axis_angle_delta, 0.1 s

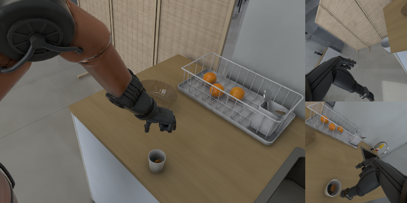R 266 -587 203, 14 2 -99, 17 -99 0, 48, tips 13 -2 104, 13 81 105, 5 36 62, -8 34 55. L 429 -10 288, 0 0 -100, -100 0 0, 81, tips 13 10 103, 18 -89 104, 3 -89 105, -11 -90 102. Camera -236 -549 741, 76 -1 -65, 2 -100 5

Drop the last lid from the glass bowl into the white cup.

done
